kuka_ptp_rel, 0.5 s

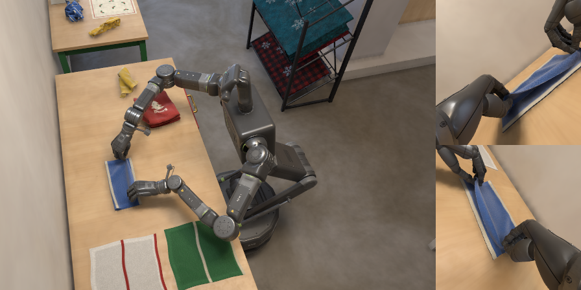R joints 94 38 -87 89 73 -51 19, 618 -106 812, 3 2 -100, 80 60 4, 0, tips 16 49 121, 23 55 126, 3 53 125, -12 48 122, -27 50 109. L joints 69 45 -76 112 -2 -54 77, 611 114 811, 57 -13 -81, -79 19 -59, 0, tips 16 -50 120, 17 -61 126, 3 -56 124, -12 -52 122, -27 -55 109. Torso joints 172. Base. Camera 604 1096 2383, -23 -58 -78, -95 29 6

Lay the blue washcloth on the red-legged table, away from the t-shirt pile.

R: PTP_REL {A1 1.12, A2 0.10, A3 -1.40, A4 1.10, A5 0.57, A6 -0.80, A7 1.13}
R: GRIP(0.1)
L: PTP_REL {A1 -1.52, A2 0.86, A3 0.34, A4 1.78, A5 -2.48, A6 -0.40, A7 1.13}
